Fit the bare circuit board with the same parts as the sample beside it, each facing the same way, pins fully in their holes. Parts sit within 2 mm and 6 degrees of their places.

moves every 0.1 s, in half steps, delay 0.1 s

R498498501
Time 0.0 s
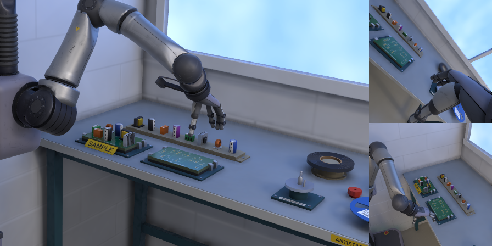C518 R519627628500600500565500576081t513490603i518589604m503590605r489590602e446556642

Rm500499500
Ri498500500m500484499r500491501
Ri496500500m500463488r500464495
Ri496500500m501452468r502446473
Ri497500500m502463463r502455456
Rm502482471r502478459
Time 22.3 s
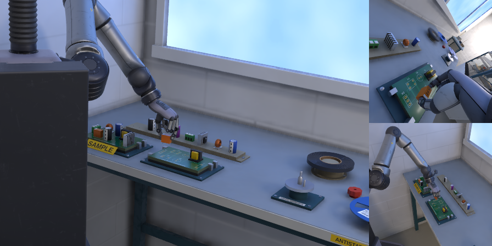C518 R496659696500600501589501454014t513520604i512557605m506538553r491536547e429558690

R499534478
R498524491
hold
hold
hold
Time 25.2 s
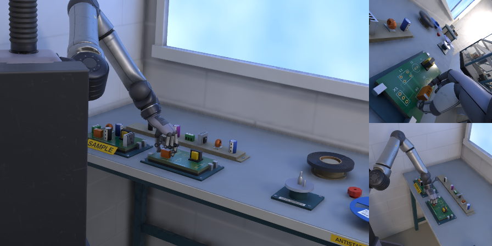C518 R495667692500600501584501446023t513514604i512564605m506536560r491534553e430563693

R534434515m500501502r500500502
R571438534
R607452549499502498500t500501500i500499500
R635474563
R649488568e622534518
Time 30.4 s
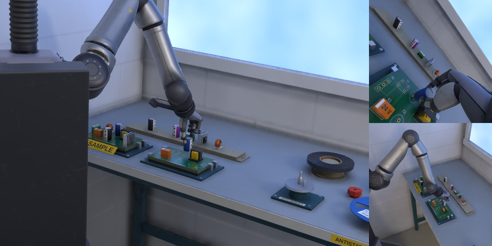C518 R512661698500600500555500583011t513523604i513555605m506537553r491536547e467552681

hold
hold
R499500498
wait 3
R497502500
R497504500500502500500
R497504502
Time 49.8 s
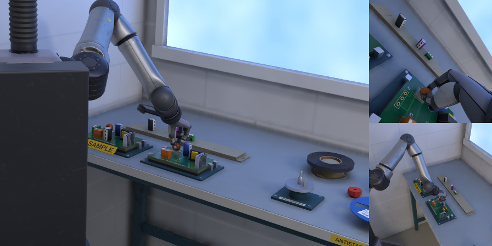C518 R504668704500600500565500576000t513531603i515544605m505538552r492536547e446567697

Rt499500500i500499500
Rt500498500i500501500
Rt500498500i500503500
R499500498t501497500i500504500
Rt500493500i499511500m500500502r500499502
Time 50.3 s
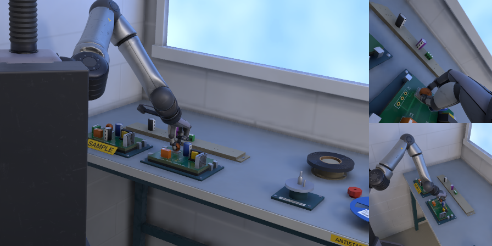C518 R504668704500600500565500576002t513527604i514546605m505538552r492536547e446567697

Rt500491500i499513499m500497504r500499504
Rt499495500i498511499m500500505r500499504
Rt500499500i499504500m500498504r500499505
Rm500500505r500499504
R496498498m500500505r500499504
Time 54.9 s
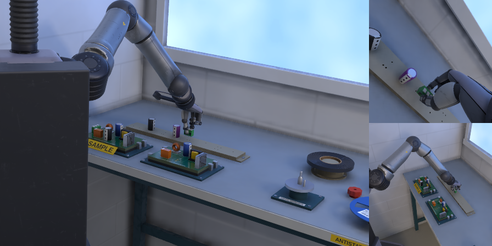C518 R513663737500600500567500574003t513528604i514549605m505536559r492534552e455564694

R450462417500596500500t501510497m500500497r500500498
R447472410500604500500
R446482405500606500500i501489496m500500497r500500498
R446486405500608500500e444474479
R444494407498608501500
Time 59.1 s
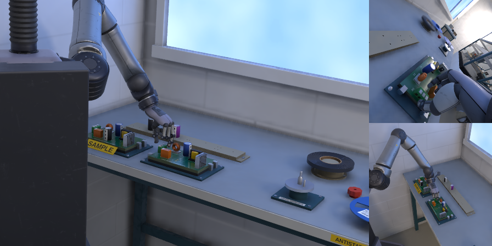C518 R492661704500600500584500445021t512516604i512563605m506536561r492533555e434556690

R477454615500470500500
R473476636500466500500
R470494646500462500500
R468506650500462500500
R471514650502460499500e516560538
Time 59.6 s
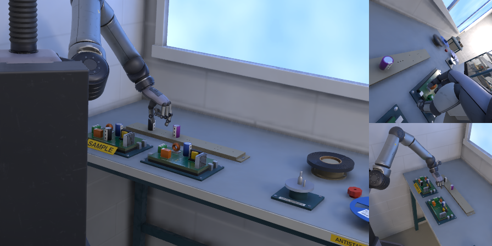C518 R488654728500600499593500464022t512516604i513563605m506536562r492533555e434560692

R471518647502462499500
R474520635502464499500
R475520616503468500500
R481516587503476500500
R486512561503484500500
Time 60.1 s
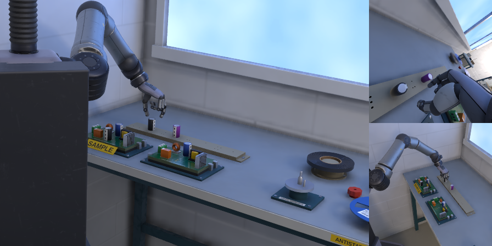C518 R483658755500600499599500488022t512516604i513563605m506536562r492533555e437573699

R492508536502490499500
R496506521500494500500
hold
hold
hold
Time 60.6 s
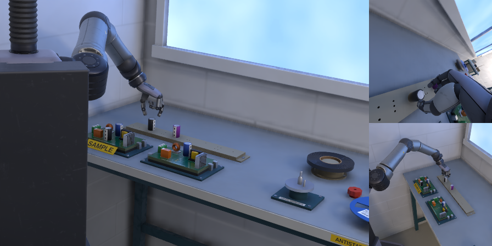C518 R482660762500600499600500494022t512516604i513563605m506536562r492533555e439577701

hold
hold
R499508498
R499516498
R499526498
R499530498503498500500t500504501i500495500
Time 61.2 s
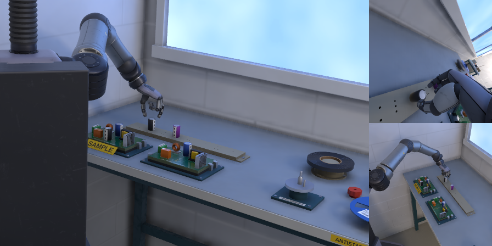C518 R482662762500600500600500494022t512516604i513563605m506536562r492533555e439579701

R499528498
R499520498t500504500i500495500
R499510498500500500500t500505500i500494500
R499504498t500506500i500495500
Ri500494500
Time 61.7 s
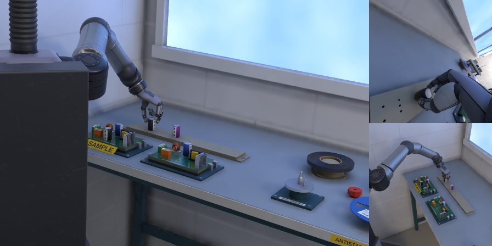C518 R482666763500600500600500495013t512521605i513556606m506536562r492533555e439582702

Rt500501499i500497499
Rt501505498i501493498m500500499
Rt501510497i502489497m500500497r500500498
R498496497t501512497i502489497
R498486497t501512497m500500497r500500497
R500472493500502500500m500500497
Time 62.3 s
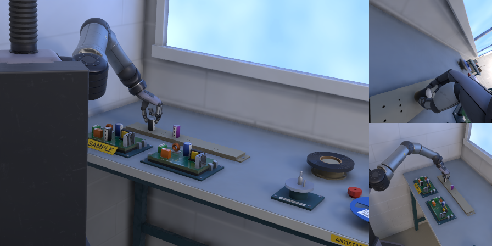C518 R482666763500600500600500495011t512522604i513554605m506537559r492534553e439582702

R504450482500510500500i501489497r500500498
R509432463500520500500m500500497r500500498
R520428430500540500500
R528434398500558500500m500500497r500500498e501426472
R534448376500572500500e505432471
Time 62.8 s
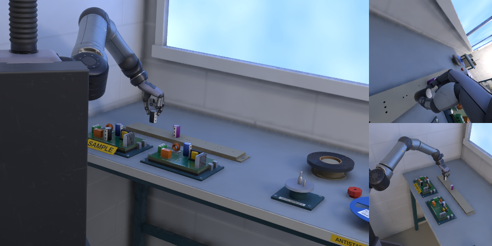C518 R484655754500600500597500477011t513522604i513554605m506537555r492534550e438571698

R537460367500578500500r500501498e511440472
R539470363500580500500m500501499e515448474
R538478361500582500500e520456477
R539486360498582501500e526462478
R539490360498582501500r500501499e533468480
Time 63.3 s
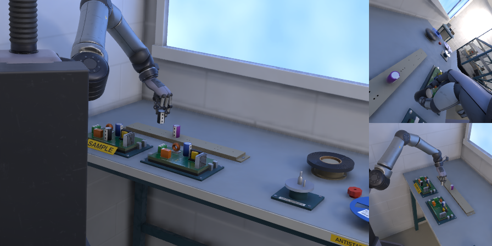C518 R492649728500600501572501430011t513522604i513555605m506538553r492535548e441560693

R539494360498582501500e538474481
R538498361499582498500e544476482
R538506361499582498500
R537516364498580501500
R534534376498572501500
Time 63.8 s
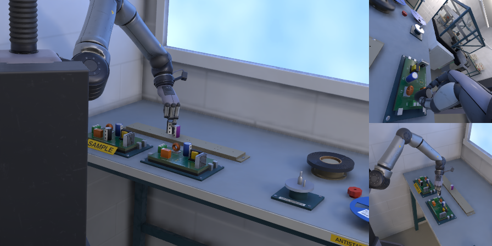C518 R500650701500600501524501403011t513522604i513555605m506538553r492535548e449555689

R529550395500562500500
R519556428500542500500
R510554457499524498500
R503540480
R500528493500504500500
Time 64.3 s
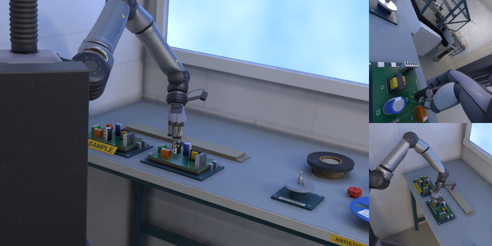C518 R504660687500600500495500400011t513522604i513555605m506538553r492535548e458560691

hold
hold
hold
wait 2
R499502498500498500500
R499504496500494500500
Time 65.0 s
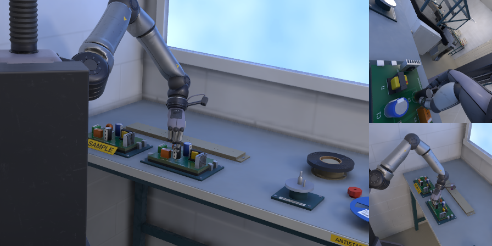C518 R504662686500600500494500400011t513522604i513555605m506538553r492535548e459561691

R499506496
R499506496
R499508498
R499510498
R499510498
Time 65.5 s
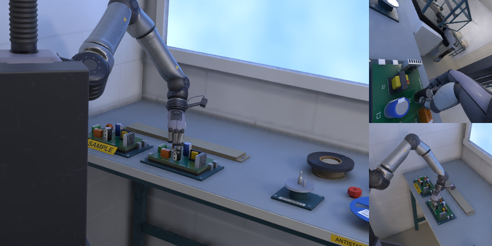C518 R504663686500600500497500400011t513522604i513555605m506538553r492535548e459562692

hold
hold
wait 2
Rt500506499i501494499
Rt501500500i500500501
R499504498t500498500i500502500
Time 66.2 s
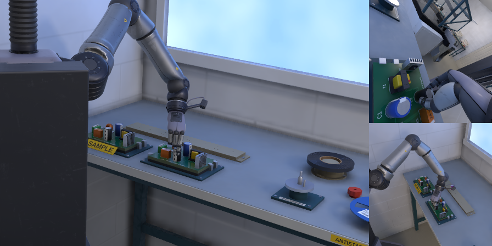C518 R505664686500600500497500400012t512521604i513555606m506538553r492535548e460563692

Rt500497500i500503500
Rt500496500i500504499
R497498500t500495500i500506500m500499502r500499502
R497496500t500497500m500500505r500499504
R497494500i500504500m500499506r500499505
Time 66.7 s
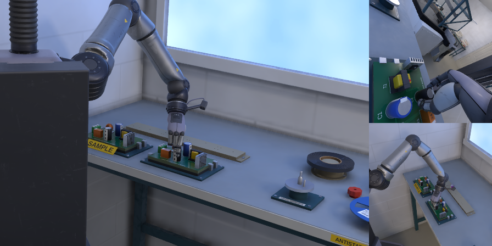C518 R504665686500600500497500400020t513516604i513561606m506537555r492535549e460563692

R499484498t500497500i500505500m500499506r500499505
R498470497m499500504r500499504e496478488
R490442493m499500503r500500503e483458478
R476416485i500501500e465440467
R446406468m500500501e438424454
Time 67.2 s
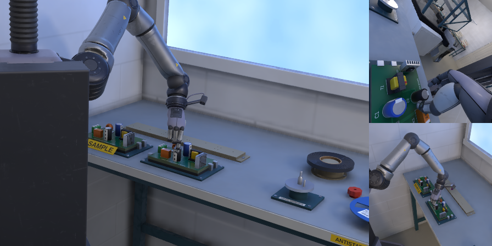C518 R503658686500600500497500400025t512513604i513566606m505536562r492534555e457557689

R415410451e418418444
R401424442e413426441
R407440443e418440442
R433454458e441458452
R459464476e461472465
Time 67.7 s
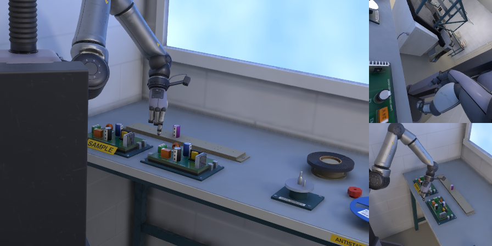C518 R488644677500600501497501400025t512513604i513566606m505536562r492534555e444545680

R482476489e482484479
hold
hold
R496496498
hold
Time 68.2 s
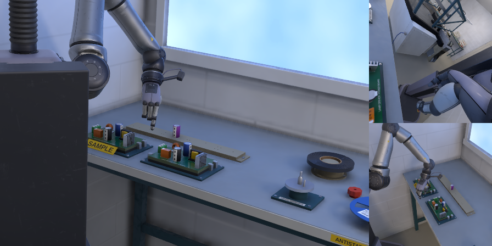C518 R485640675500600500497500400025t512513604i513566606m505536562r492534555e439542676

hold
hold
hold
hold
hold
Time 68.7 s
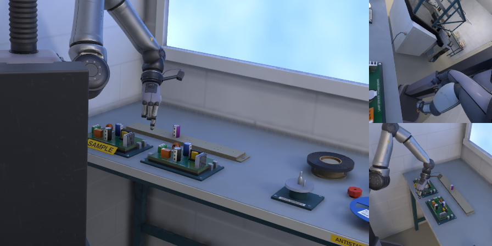C518 R485640675500600500497500400025t512513604i513566606m505536562r492534555e439541676

hold
hold
hold
hold
hold
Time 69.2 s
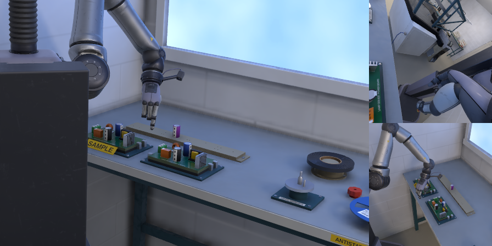C518 R485640675500600500497500400025t512513604i513566606m505536562r492534555e439541676

done
